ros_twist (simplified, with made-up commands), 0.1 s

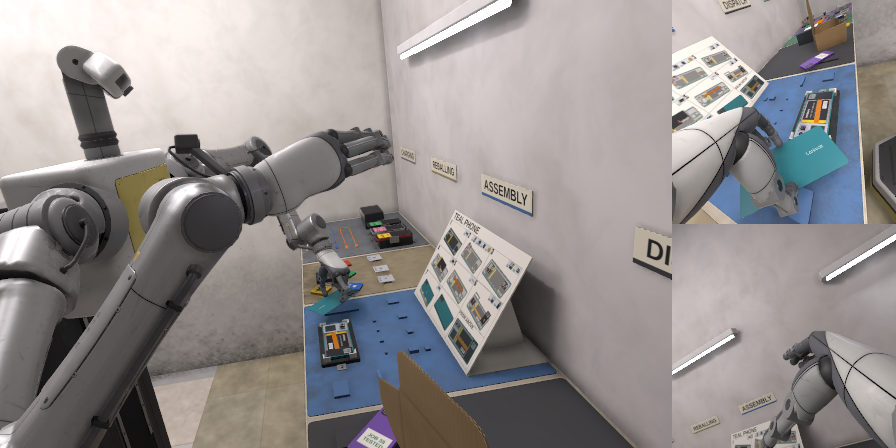R 508 -222 552, 36 90 -24, 88 -24 41, 104, tips 9 -10 133, 25 112 135, 7 113 135, -11 113 131. L 432 335 67, -12 -12 -98, -71 70 0, 39, tips 13 -13 128, 16 -88 128, 7 -48 68, -11 -47 60. Base. Camera 512 -777 628, -4 96 -28, 99 0 -13

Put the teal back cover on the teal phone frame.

right_twist: {linear: {x: 0.000, y: 0.000, z: 0.000}, angular: {x: 0.00, y: 0.00, z: 0.00}}
right_gripper: {position: 0.104}
right_thumb: {thumb_x: 0.000, thumb_y: 0.000, thumb_z: 0.000}
right_index: {index_x: 0.000, index_y: 0.000, index_z: 0.000}
right_middle: {middle_x: 0.000, middle_y: 0.000, middle_z: 0.000}
right_ring: {ring_x: 0.000, ring_y: 0.000, ring_z: 0.000}
left_twist: {linear: {x: -0.002, y: -0.120, z: 0.022}, angular: {x: 0.01, y: 0.02, z: 0.69}}
left_gripper: {position: 0.023}
left_thumb: {thumb_x: 0.000, thumb_y: 0.000, thumb_z: 0.000}
left_index: {index_x: 0.000, index_y: 0.000, index_z: 0.000}
left_middle: {middle_x: 0.000, middle_y: 0.000, middle_z: 0.000}
left_ring: {ring_x: 0.000, ring_y: 0.000, ring_z: 0.000}
cmd_vel: {linear: {x: 0.000, y: 0.000}, angular: {z: 0.00}}
